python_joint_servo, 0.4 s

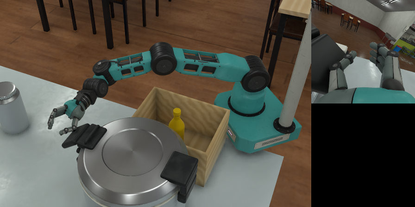R joints 13 67 44 -55 -11 46, 825 70 324, 75 66 -3, 60 -66 45, 29, tips 0 -23 122, 19 21 123, 0 22 123, -19 21 123. Camera 809 1057 1302, -24 -69 -69, -94 34 -1
arm.servo_j([0.223, 1.170, 0.766, -0.963, -0.184, 0.803])
arm.gripper.move(0.029)
arm.move_thumb(0.000, -0.023, 0.122)
arm.move_index(0.019, 0.021, 0.123)
arm.move_middle(0.000, 0.022, 0.123)
arm.move_ring(-0.019, 0.021, 0.123)

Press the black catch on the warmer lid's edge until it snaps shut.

arm.servo_j([0.201, 1.147, 0.929, -0.966, -0.277, 0.698])
arm.move_middle(0.000, 0.021, 0.123)
